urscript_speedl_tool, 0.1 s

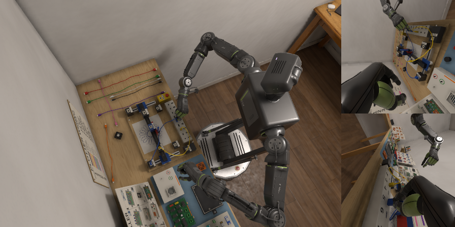R 84 1350 530, -47 75 -47, 35 -33 -88, 0, tips 14 44 123, 19 54 126, 6 45 63, -11 43 56, -22 41 51. L 84 1178 169, -66 74 -12, 19 0 -98, 12, tips 15 -28 125, 15 -66 126, 7 -43 74, -10 -40 66, -21 -39 60. Base. Camera 1424, 3 92 38, 100 -3 0

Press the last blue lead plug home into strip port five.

speedl(in_tool([0.000, 0.000, 0.000, 0.00, 0.00, 0.00]), a=5) # right
rq_move(255) # right
set_thumb([0.000, 0.000, 0.000]) # right
set_index([0.000, 0.000, 0.000]) # right
set_middle([0.000, 0.000, 0.000]) # right
set_ring([0.000, 0.000, 0.000]) # right
set_little([0.000, 0.000, 0.000]) # right
speedl(in_tool([0.000, 0.000, 0.000, 0.00, 0.00, 0.00]), a=5) # left
rq_move(224) # left
set_thumb([0.000, 0.000, 0.000]) # left
set_index([0.000, 0.000, 0.000]) # left
set_middle([0.000, 0.000, 0.000]) # left
set_ring([0.000, 0.000, 0.000]) # left
set_little([0.000, 0.000, 0.000]) # left
set_base([0.000, 0.000, 0.00])
